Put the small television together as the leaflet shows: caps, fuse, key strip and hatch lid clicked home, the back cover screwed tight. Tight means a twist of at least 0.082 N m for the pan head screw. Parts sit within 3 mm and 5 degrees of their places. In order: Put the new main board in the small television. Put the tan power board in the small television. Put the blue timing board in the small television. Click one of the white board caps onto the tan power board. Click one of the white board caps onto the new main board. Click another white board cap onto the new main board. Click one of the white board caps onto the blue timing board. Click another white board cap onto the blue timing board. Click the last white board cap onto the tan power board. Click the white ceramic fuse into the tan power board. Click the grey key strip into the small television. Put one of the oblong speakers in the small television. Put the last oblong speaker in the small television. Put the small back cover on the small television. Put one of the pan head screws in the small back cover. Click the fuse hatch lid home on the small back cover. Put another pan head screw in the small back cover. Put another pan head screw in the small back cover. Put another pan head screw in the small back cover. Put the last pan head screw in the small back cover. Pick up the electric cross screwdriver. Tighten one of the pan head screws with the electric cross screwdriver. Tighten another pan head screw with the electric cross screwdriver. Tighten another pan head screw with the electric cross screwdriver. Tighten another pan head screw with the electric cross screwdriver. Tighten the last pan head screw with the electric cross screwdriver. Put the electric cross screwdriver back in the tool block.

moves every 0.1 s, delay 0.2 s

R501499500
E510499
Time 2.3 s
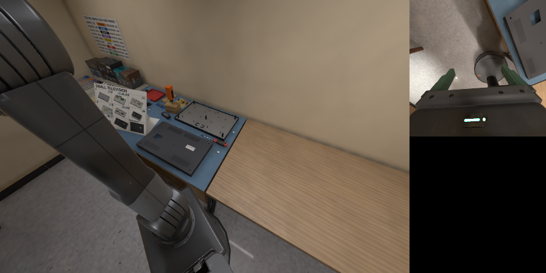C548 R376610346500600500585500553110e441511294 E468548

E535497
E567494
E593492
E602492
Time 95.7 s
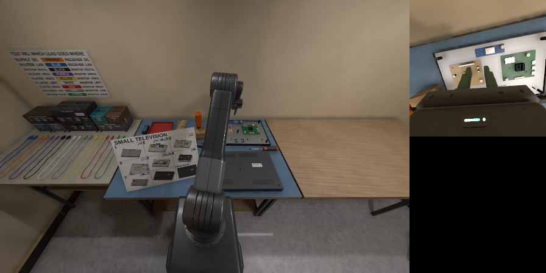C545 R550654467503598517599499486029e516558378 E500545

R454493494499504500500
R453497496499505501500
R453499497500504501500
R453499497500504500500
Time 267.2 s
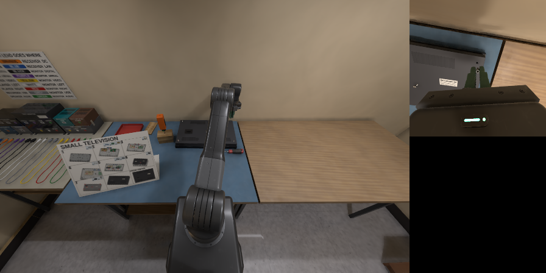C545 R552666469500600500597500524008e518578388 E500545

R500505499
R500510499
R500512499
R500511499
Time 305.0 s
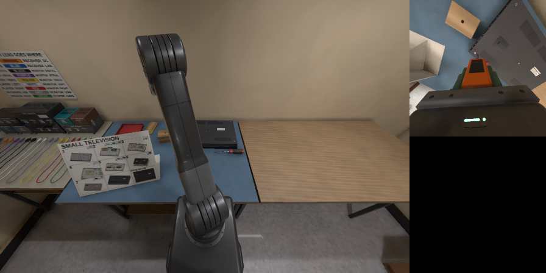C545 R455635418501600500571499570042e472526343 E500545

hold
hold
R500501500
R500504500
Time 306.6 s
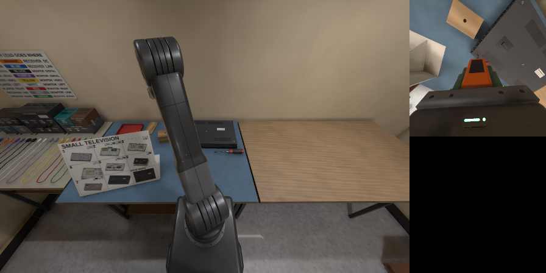C545 R454639418501600499571500570042e471527346 E500545

R501509500
hold
R499509499
hold
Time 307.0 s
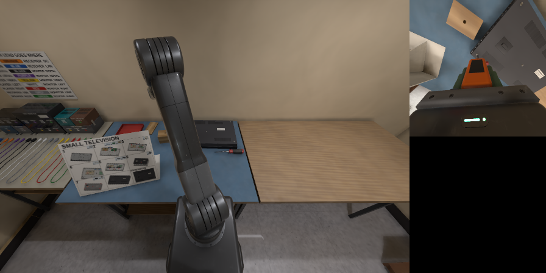C545 R453639418501600499571500570042e471527346 E500545

R501509500
hold
hold
R500509501
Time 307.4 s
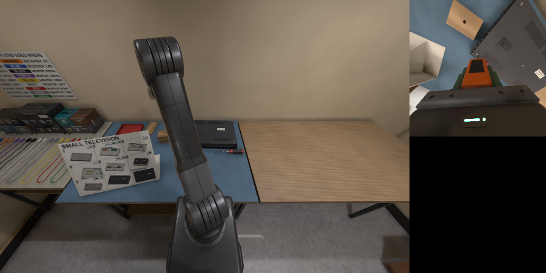C545 R454640419501600500571499570042e471527345 E500545

hold
hold
hold
hold
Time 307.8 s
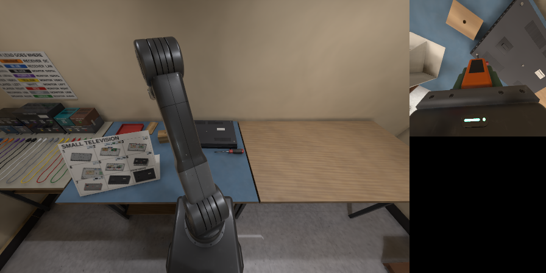C545 R454640419501600500571499570042e471527346 E500545

R501508500
hold
R501508499
hold
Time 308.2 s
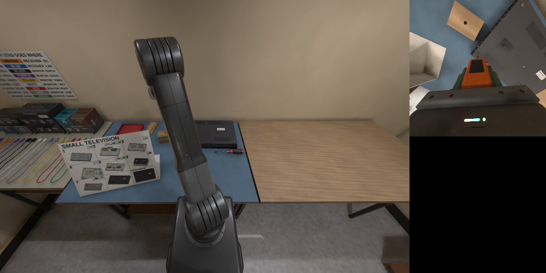C545 R453640419499600501571500570042e471527346 E500545

R501509498
R501509498
hold
hold
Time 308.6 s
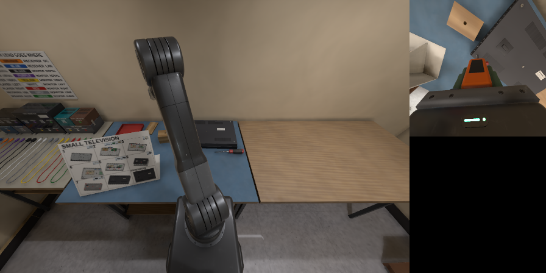C545 R453640419500600501571499570042e471527345 E500545

hold
hold
hold
hold
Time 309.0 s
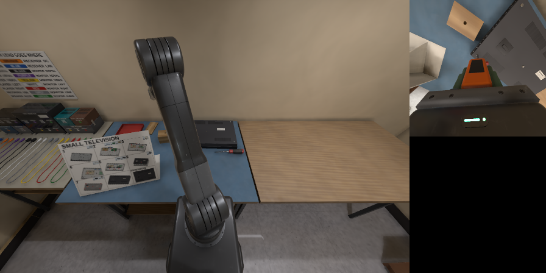C545 R453640419500600501571499570042e471527346 E500545

hold
hold
hold
hold
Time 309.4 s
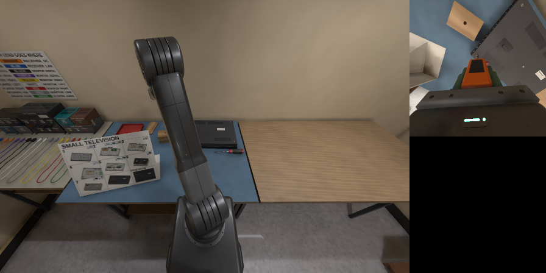C545 R453640419500600501571499570042e471527346 E500545

hold
hold
hold
hold
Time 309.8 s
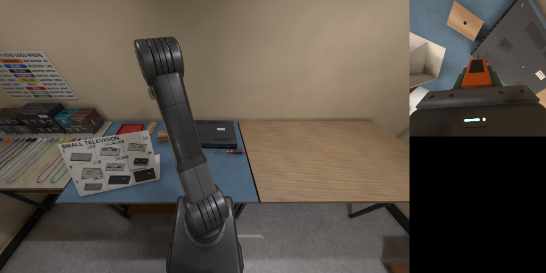C545 R453640419500600501571499570042e471527346 E500545

hold
hold
hold
hold
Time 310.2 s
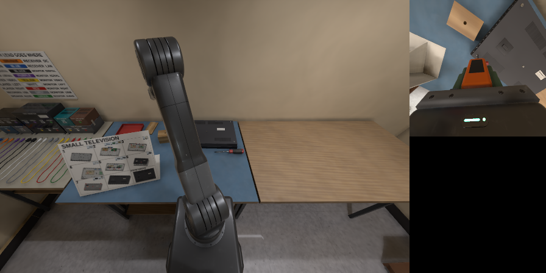C545 R453640419500600501571499570042e471527346 E500545

hold
hold
hold
hold
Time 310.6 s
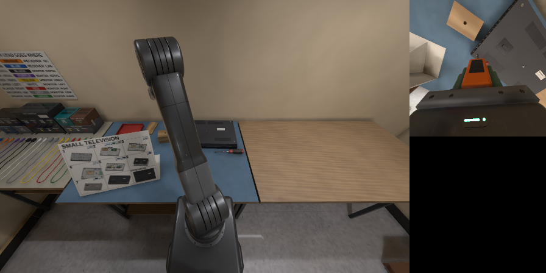C545 R453640419500600501571499570042e471527346 E500545

hold
hold
hold
hold
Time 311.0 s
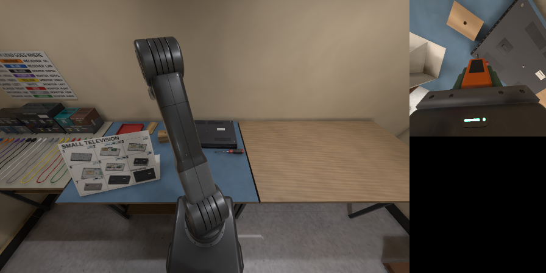C545 R453640419500600501571499570042e471527346 E500545

hold
hold
hold
hold
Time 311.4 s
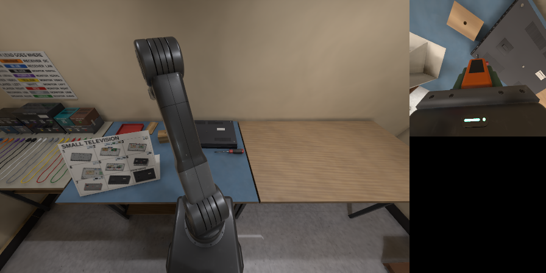C545 R453640419500600501571499570042e471527346 E500545

hold
hold
hold
hold
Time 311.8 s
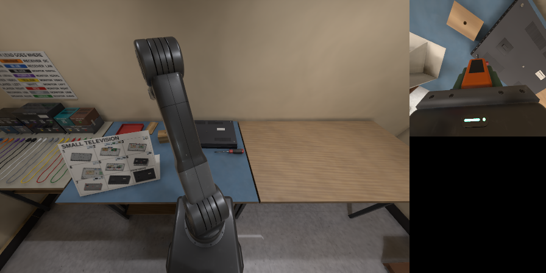C545 R453640419500600501571499570042e471527346 E500545

hold
hold
hold
hold
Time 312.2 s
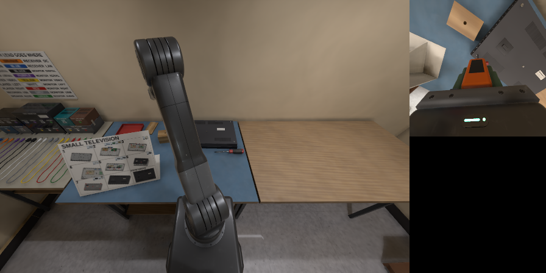C545 R453640419500600501571499570042e471527346 E500545

hold
hold
hold
hold
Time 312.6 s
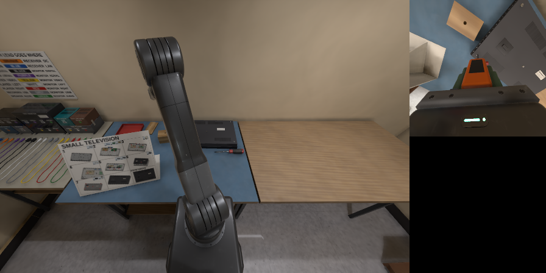C545 R453640419500600501571499570042e471527346 E500545

hold
hold
hold
hold
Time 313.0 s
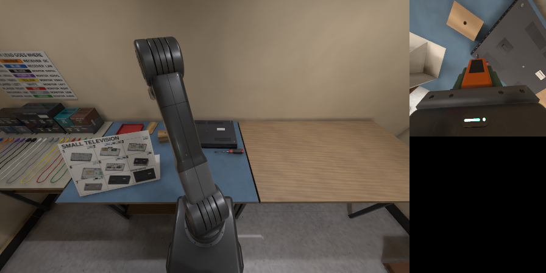C545 R453640419500600501571499570042e471527346 E500545

hold
hold
hold
hold
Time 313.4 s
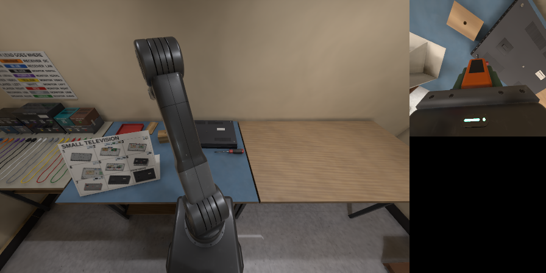C545 R453640419500600501571499570042e471527346 E500545

hold
hold
hold
hold
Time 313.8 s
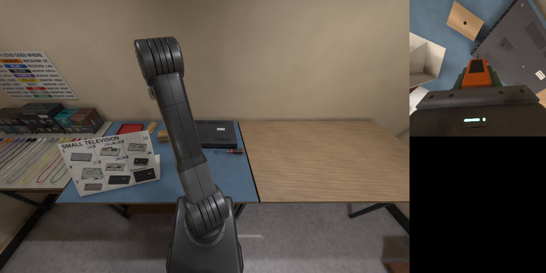C545 R453640419500600501571499570042e471527346 E500545

hold
hold
hold
hold
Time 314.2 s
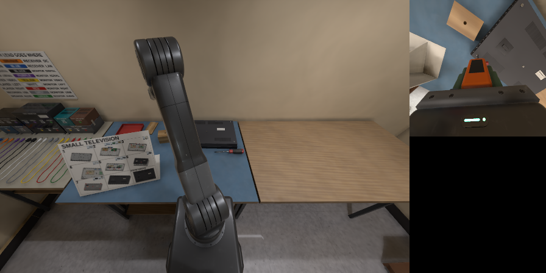C545 R453640419500600501571499570042e471527346 E500545

hold
hold
hold
hold
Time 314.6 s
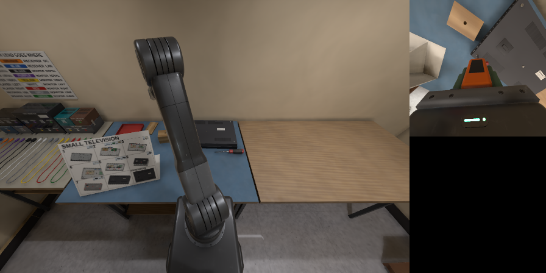C545 R453640419500600501571499570042e471527346 E500545

hold
hold
hold
hold
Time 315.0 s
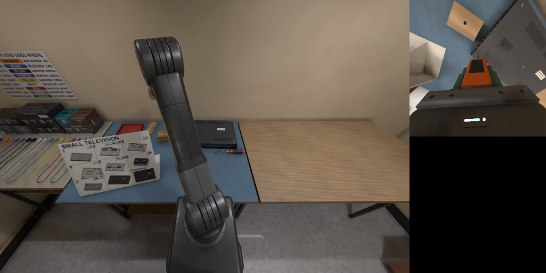C545 R453640419500600501571499570042e471527346 E500545

hold
hold
hold
hold
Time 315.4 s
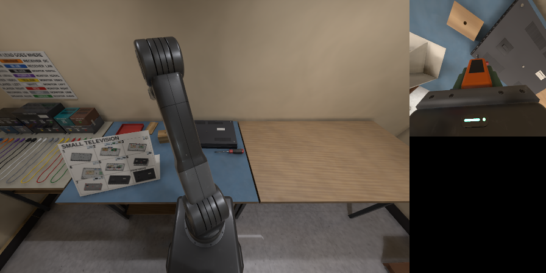C545 R453640419500600501571499570042e471527346 E500545

hold
hold
hold
hold
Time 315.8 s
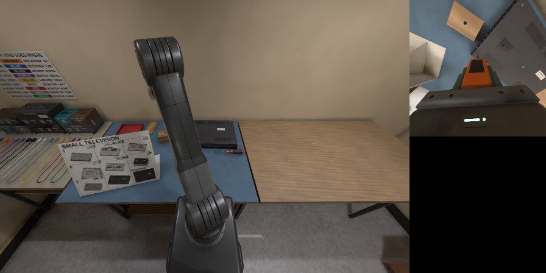C545 R453640419500600501571499570042e471527346 E500545

hold
hold
hold
hold
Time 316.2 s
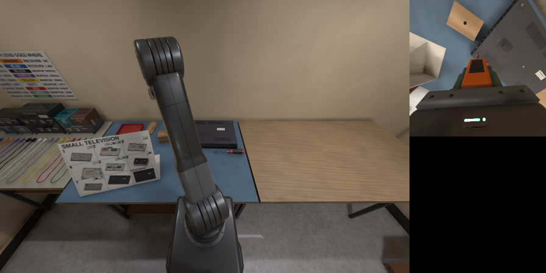C545 R453640419500600501571499570042e471527346 E500545

hold
hold
hold
hold
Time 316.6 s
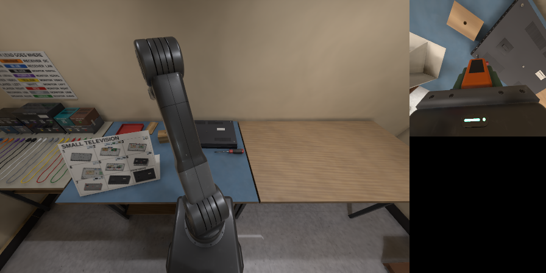C545 R453640419500600501571499570042e471527346 E500545

hold
hold
hold
hold
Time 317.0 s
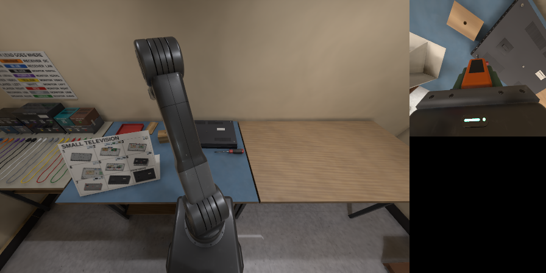C545 R453640419500600501571499570042e471527346 E500545

hold
hold
hold
hold
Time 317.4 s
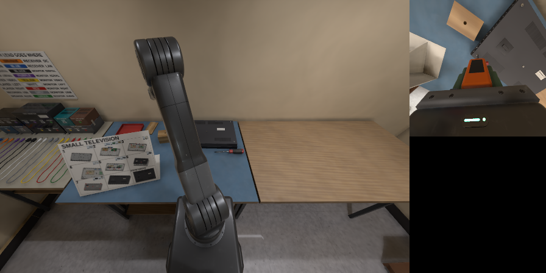C545 R453640419500600501571499570042e471527346 E500545

hold
hold
hold
hold
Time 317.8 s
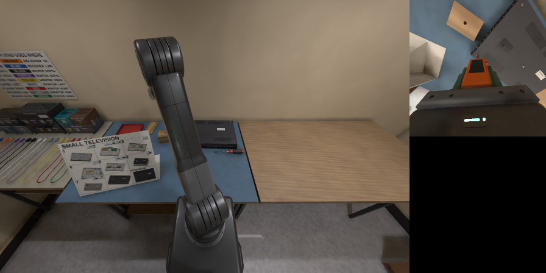C545 R453640419500600501571499570042e471527346 E500545

hold
hold
hold
hold
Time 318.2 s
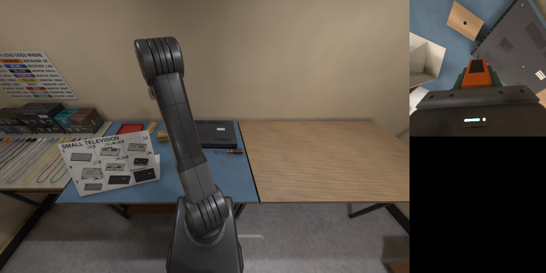C545 R453640419500600501571499570042e471527346 E500545

hold
hold
hold
hold
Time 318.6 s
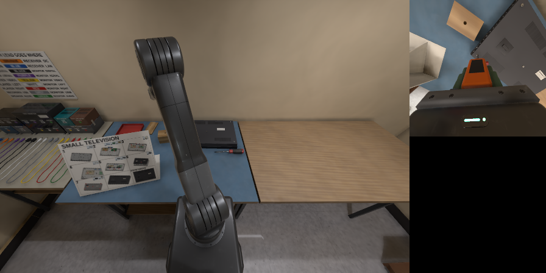C545 R453640419500600501571499570042e471527346 E500545

hold
hold
hold
hold
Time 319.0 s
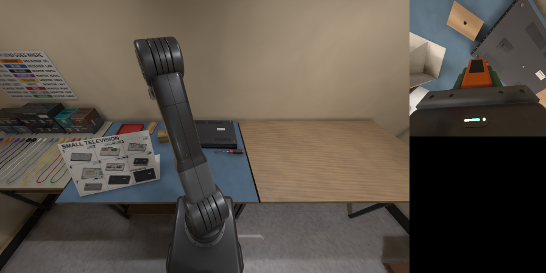C545 R453640419500600501571499570042e471527346 E500545

hold
hold
hold
hold
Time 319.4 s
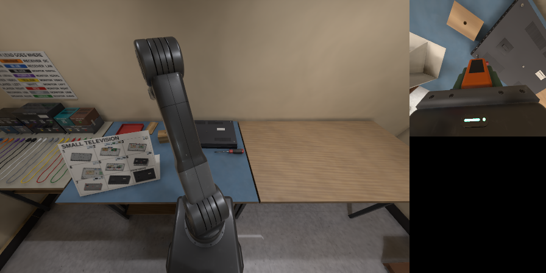C545 R453640419500600501571499570042e471527346 E500545

hold
hold
hold
hold
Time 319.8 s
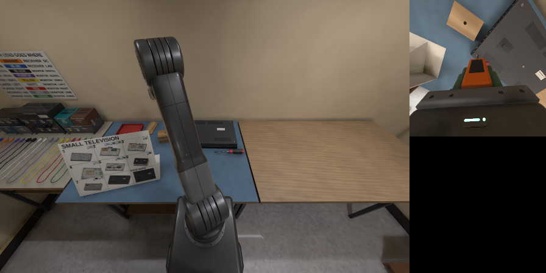C545 R453640419500600501571500570042e471527346 E500545

hold
hold
hold
hold
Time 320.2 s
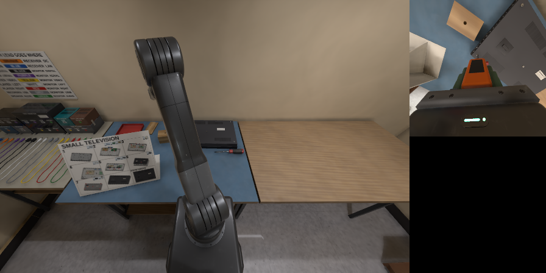C545 R453640419500600501571499570042e471527346 E500545

hold
hold
hold
hold
